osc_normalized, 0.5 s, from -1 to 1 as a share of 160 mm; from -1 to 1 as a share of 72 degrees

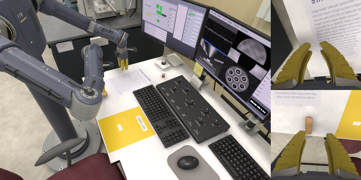R 388 -95 873, 0 0 -100, 36 -93 0, 62. L 528 176 800, 1 0 -100, 33 -95 1, 29. Camera 565 -848 1616, 3 69 -72, 100 -5 0

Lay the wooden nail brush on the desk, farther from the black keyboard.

[0.000, 0.000, 0.000, 0.000, 0.000, 0.000, -0.10, -0.040, 0.101, 0.351, 0.001, 0.004, 0.001, -0.09]
